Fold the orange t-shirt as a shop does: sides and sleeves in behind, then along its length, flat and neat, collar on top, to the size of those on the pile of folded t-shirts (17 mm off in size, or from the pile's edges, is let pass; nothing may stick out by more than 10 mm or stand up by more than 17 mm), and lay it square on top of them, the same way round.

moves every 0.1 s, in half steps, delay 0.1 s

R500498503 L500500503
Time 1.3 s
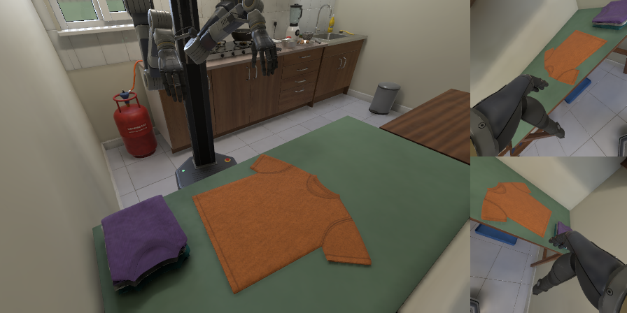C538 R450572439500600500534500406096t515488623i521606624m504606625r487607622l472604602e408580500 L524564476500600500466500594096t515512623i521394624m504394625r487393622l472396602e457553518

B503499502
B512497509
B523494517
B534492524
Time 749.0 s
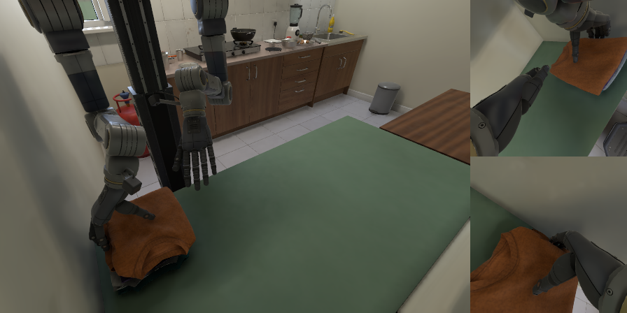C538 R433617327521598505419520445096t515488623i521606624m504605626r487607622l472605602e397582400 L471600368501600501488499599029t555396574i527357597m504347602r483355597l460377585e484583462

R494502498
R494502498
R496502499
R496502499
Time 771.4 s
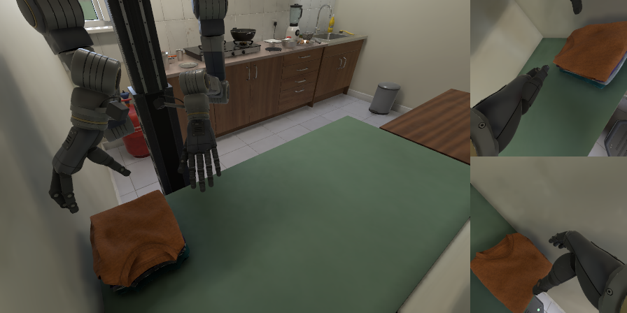C538 R427584331510599506435511425096t515488623i521606624m504606625r487607622l472605602e406581398 L474603370502600502488498599029t555396574i527357597m504346602r482355597l460377585e481583465

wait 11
R500500500 L502502504499504499500
R500502500500502500500 L507508507497506500500
R501504499501506499500 L515516510493510502500
R504506498501506499500 L519524514490514502500
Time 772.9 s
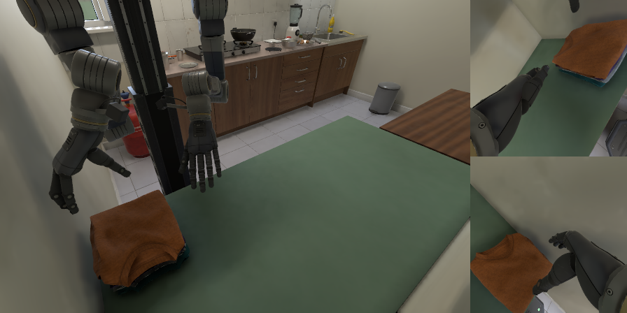C538 R427584331510599506434511426096t515488623i521606624m504606625r487607622l472605602e406581398 L475604370502600500491500600029t555396574i527357597m504346602r482355597l460377585e481583467

R505508497500508497500 L519532517490520502500
R504510496501508496500 L521536516489522501500
R504512496503508497500 L518538513486522501500
R504514496503510497500 L515540510487522502500
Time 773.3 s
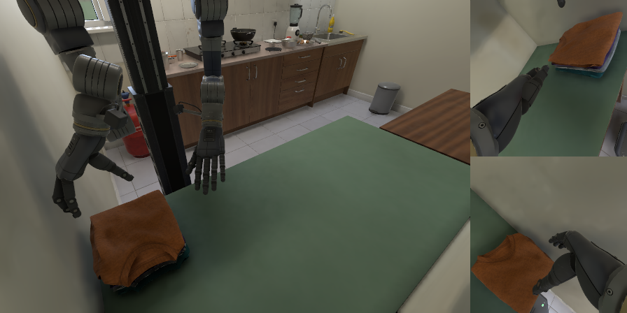C538 R429587330513599506430514430096t515488623i521606624m504606625r487607622l472605602e407581397 L479611373500600492506508599029t555396574i527357597m504346602r482355597l460377585e476581477

R504516496501510496500 L510542506487522502500
R504516496501508496500 L504542504487522502500
R504520496500508497500 L500546503490522502500
R504520496500510497500 L499550501490520502500
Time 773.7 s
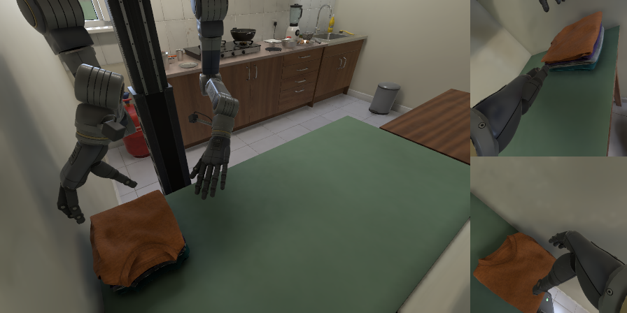C538 R430590328516598507426517435096t515488623i521606624m504606625r487607622l472605602e408581397 L481621374496598483523517596029t555396574i527357597m504346602r482355597l460377585e473580481

R503524497501510496500 L497554500490520502500
R503524497500508494500 L496554499492520503500
R501526499498508496500 L494548498492520503500
R501526499500508497500 L491540498490520502500
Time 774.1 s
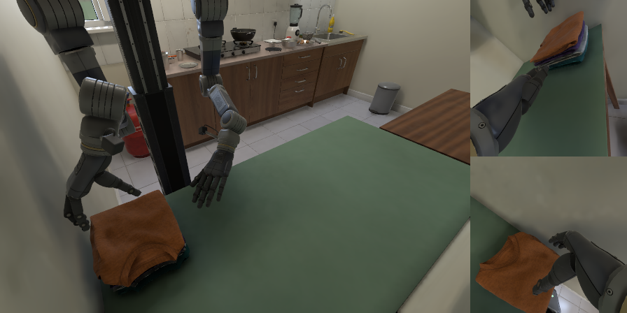C538 R431596327520598505422519440096t515488623i521606624m504606625r487607622l472605602e407581398 L480633373490597478536524590029t555396574i527357597m504346602r482355597l460377585e473580480

R501526499500508497500 L490530496490520502500
R500524500500508497500 L488520495492516503500
R499524501 L481512488496510502500
R499524501 L472506483
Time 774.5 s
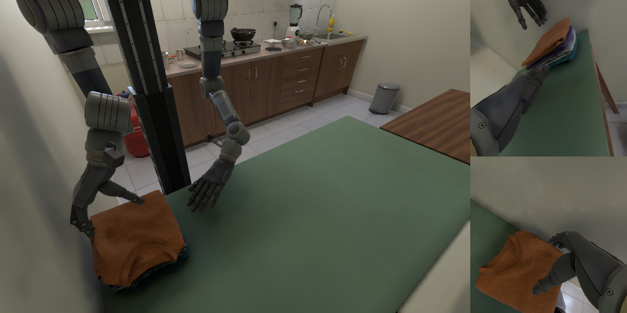C538 R431602326522598504419520445096t515488623i521606624m504606625r487607622l472605602e405581399 L478639371485595473547531583029t555396574i527357597m504346602r482355597l460377585e475581476

R497522503 L468502479
R499518501 L468502479
R499512501 L475500486
R499506501 L484498491
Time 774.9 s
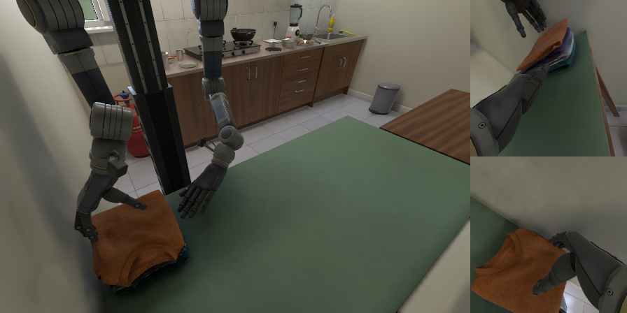C538 R431607326522598504419521445096t515488623i521606624m504606625r487607622l472605602e403582400 L471640367485595474548530582029t555396574i527357597m504346602r482355597l460377585e477582473

R500502503 L491498495
hold
hold
hold
R499502501
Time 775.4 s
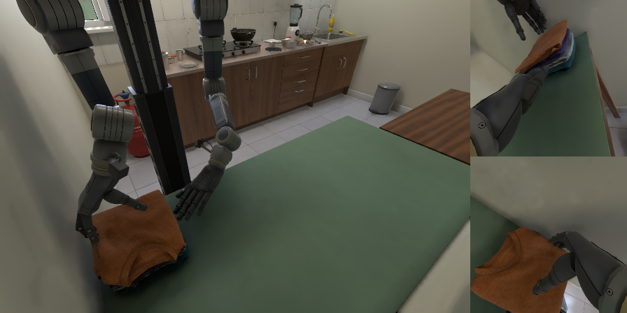C538 R431607327522598504419520445096t515488623i521606624m504606625r487607622l472605602e403582401 L469640366485595473548531582029t555396574i527357597m504346602r482355597l460377585e477582473

R499506501
R499508501
R499508501
R500508503
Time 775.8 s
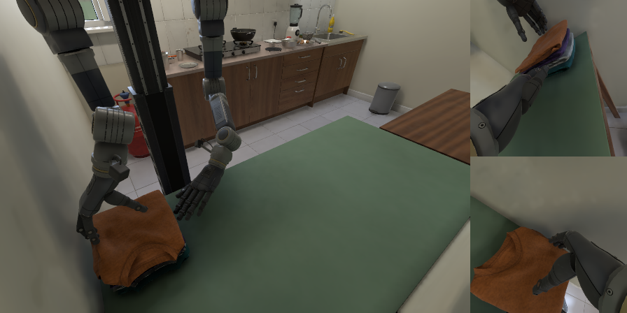C538 R431609327522598504419520445096t515488623i521606624m504606625r487607622l472605602e402582401 L469640366485595473548531582029t555396574i527357597m504346602r482355597l460377585e477582473

R500508503
R500508500
R499508501
R499508501
